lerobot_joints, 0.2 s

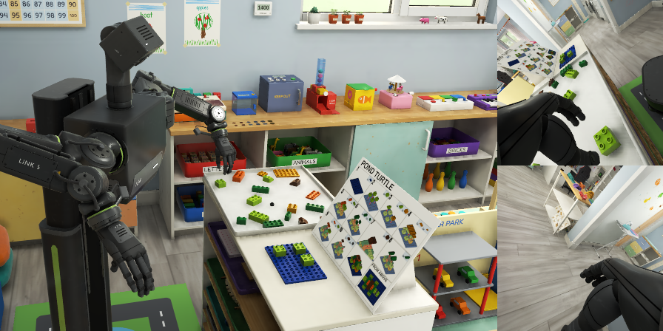R joints 55 139 -60 144 83 -44 46, 276 -441 273, 0 0 -100, 92 -39 0, 81, tips 13 -10 103, 18 89 104, 3 90 105, -11 90 102, -24 88 86. L joints 88 125 -115 96 131 -59 -95, 185 553 74, 0 0 -100, -71 70 0, 45, tips 13 -10 105, 20 -68 105, 5 -68 105, -8 -34 55, -18 -33 50. Torso joints 687. Base. Camera 675 -1260 910, -19 90 -40, 97 23 5
{"right_j1.pos": 55.4, "right_j2.pos": 139.1, "right_j3.pos": -59.8, "right_j4.pos": 143.9, "right_j5.pos": 83.1, "right_j6.pos": -43.9, "right_j7.pos": 46.2, "right_grip.pos": 100, "right_thumb_x.pos": 12.6, "right_thumb_y.pos": -10.4, "right_thumb_z.pos": 103.3, "right_index_x.pos": 17.7, "right_index_y.pos": 89.0, "right_index_z.pos": 104.3, "right_middle_x.pos": 3.3, "right_middle_y.pos": 89.6, "right_middle_z.pos": 105.3, "right_ring_x.pos": -10.5, "right_ring_y.pos": 89.9, "right_ring_z.pos": 102.2, "right_little_x.pos": -23.6, "right_little_y.pos": 87.9, "right_little_z.pos": 85.7, "left_j1.pos": 87.7, "left_j2.pos": 125.3, "left_j3.pos": -115.3, "left_j4.pos": 95.5, "left_j5.pos": 131.2, "left_j6.pos": -59.3, "left_j7.pos": -95.5, "left_grip.pos": 56, "left_thumb_x.pos": 12.6, "left_thumb_y.pos": -10.2, "left_thumb_z.pos": 104.6, "left_index_x.pos": 20.3, "left_index_y.pos": -68.1, "left_index_z.pos": 105.2, "left_middle_x.pos": 5.5, "left_middle_y.pos": -68.2, "left_middle_z.pos": 105.1, "left_ring_x.pos": -8.0, "left_ring_y.pos": -34.1, "left_ring_z.pos": 55.0, "left_little_x.pos": -18.1, "left_little_y.pos": -32.9, "left_little_z.pos": 50.2, "t1.pos": 686.6, "forward.pos": 0.0, "left.pos": 0.0, "turn_left.pos": 0.0}

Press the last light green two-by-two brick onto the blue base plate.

{"right_j1.pos": 55.4, "right_j2.pos": 139.1, "right_j3.pos": -59.8, "right_j4.pos": 143.9, "right_j5.pos": 83.1, "right_j6.pos": -43.9, "right_j7.pos": 46.2, "right_grip.pos": 100, "right_thumb_x.pos": 12.5, "right_thumb_y.pos": -10.3, "right_thumb_z.pos": 103.3, "right_index_x.pos": 17.8, "right_index_y.pos": 89.0, "right_index_z.pos": 104.3, "right_middle_x.pos": 3.3, "right_middle_y.pos": 89.6, "right_middle_z.pos": 105.3, "right_ring_x.pos": -10.6, "right_ring_y.pos": 89.9, "right_ring_z.pos": 102.2, "right_little_x.pos": -23.7, "right_little_y.pos": 87.8, "right_little_z.pos": 85.8, "left_j1.pos": 88.9, "left_j2.pos": 125.1, "left_j3.pos": -118.5, "left_j4.pos": 95.5, "left_j5.pos": 131.2, "left_j6.pos": -57.3, "left_j7.pos": -96.9, "left_grip.pos": 57, "left_thumb_x.pos": 12.6, "left_thumb_y.pos": -10.4, "left_thumb_z.pos": 104.6, "left_index_x.pos": 20.3, "left_index_y.pos": -68.2, "left_index_z.pos": 105.3, "left_middle_x.pos": 5.4, "left_middle_y.pos": -68.3, "left_middle_z.pos": 105.1, "left_ring_x.pos": -8.1, "left_ring_y.pos": -34.3, "left_ring_z.pos": 54.9, "left_little_x.pos": -17.7, "left_little_y.pos": -32.9, "left_little_z.pos": 49.6, "t1.pos": 686.6, "forward.pos": -0.2, "left.pos": 0.0, "turn_left.pos": 0.0}
